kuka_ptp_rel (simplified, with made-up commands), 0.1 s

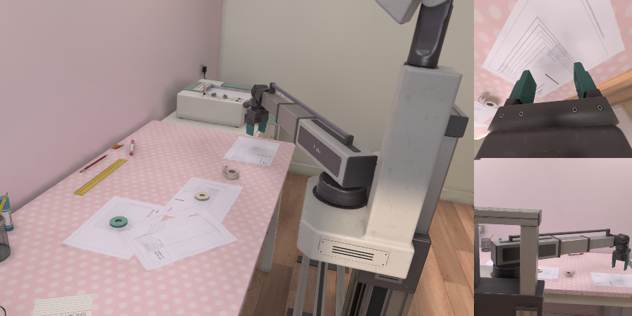R joints 60 172 172 0 -89 -26, 425 -644 92, 1 -1 -100, -55 -83 0, 67. Torso joints 565. Camera 144 1109 724, 18 -90 -40, -97 -23 8

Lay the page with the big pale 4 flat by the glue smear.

END
